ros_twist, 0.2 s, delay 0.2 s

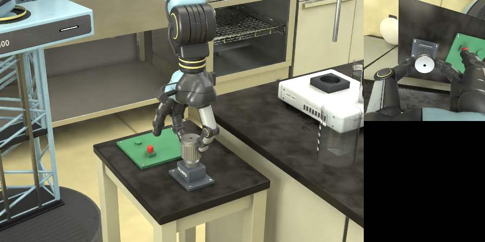R 747 126 97, 0 0 -100, -100 1 0, 43, tips 0 -33 176, 30 95 177, 0 33 178, -30 94 176. Camera 1684 -682 763, -69 57 -45, 64 77 -1

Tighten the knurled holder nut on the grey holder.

twist: {linear: {x: 0.000, y: 0.000, z: 0.000}, angular: {x: 0.00, y: 0.01, z: 0.13}}
gripper: {position: 0.029}
thumb: {thumb_x: 0.000, thumb_y: -0.050, thumb_z: 0.015}
index: {index_x: 0.000, index_y: 0.000, index_z: 0.000}
middle: {middle_x: 0.000, middle_y: 0.082, middle_z: 0.028}
ring: {ring_x: 0.000, ring_y: 0.000, ring_z: 0.000}
